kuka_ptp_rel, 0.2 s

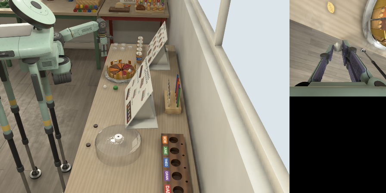R joints -99 103 83 84 78 99 7, 540 468 101, 0 0 -100, 11 -99 0, 24. Torso joints 602. Base. Camera 369 -1531 1045, 21 80 -57, 97 -24 2

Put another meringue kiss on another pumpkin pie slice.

PTP_REL {A1 2.69, A2 1.86, A3 0.58, A4 1.93, A5 -2.07, A6 -0.94, A7 -21.45}
GRIP(21.8)
